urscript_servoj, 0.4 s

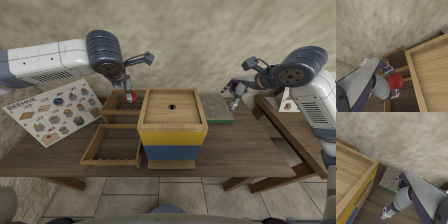R joints 52 56 -23 124 66 -96 53, 500 -250 382, 2 25 -97, 100 -5 1, 72, tips 15 -13 123, 15 104 124, 6 43 74, -10 40 66, -22 39 60. L joints 109 44 -90 120 72 -96 90, 509 161 395, 0 0 -100, -95 -30 0, 41, tips 16 -15 124, 24 -72 125, 6 -70 125, -10 -42 56, -22 -42 51. Torso joints 730. Base. Head 0 46. Camera 131 0 683, 70 0 -72, 0 -100 0
servoj([0.9088, 0.9812, -0.4013, 2.1677, 1.1513, -1.6733, 0.9326]) # right
rq_move(65) # right
set_thumb([0.015, -0.013, 0.123]) # right
set_index([0.015, 0.104, 0.124]) # right
set_middle([0.006, 0.043, 0.074]) # right
set_ring([-0.010, 0.040, 0.066]) # right
set_little([-0.022, 0.039, 0.060]) # right
servoj([1.9081, 0.7742, -1.5664, 2.0930, 1.2532, -1.6842, 1.5731]) # left
rq_move(146) # left
set_thumb([0.016, -0.015, 0.124]) # left
set_index([0.024, -0.072, 0.125]) # left
set_middle([0.006, -0.070, 0.125]) # left
set_ring([-0.010, -0.042, 0.056]) # left
set_little([-0.022, -0.042, 0.051]) # left
set_torso([0.730])
set_base([0.000, 0.000, 0.0000])
set_head([0.0010, 0.8006])

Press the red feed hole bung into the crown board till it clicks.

servoj([0.9074, 0.9819, -0.4001, 2.1677, 1.1521, -1.6716, 0.9325]) # right
set_index([0.016, 0.106, 0.124]) # right
set_middle([0.006, 0.044, 0.074]) # right
set_little([-0.021, 0.039, 0.060]) # right
servoj([1.8941, 0.4553, -1.5588, 1.9586, 1.2643, -1.7382, 1.7420]) # left
rq_move(184) # left
set_thumb([0.017, -0.044, 0.118]) # left
set_index([0.022, -0.056, 0.121]) # left
set_middle([0.006, -0.056, 0.120]) # left
set_ring([-0.010, -0.041, 0.057]) # left
set_little([-0.021, -0.041, 0.051]) # left
set_base([0.000, 0.000, 0.0001])
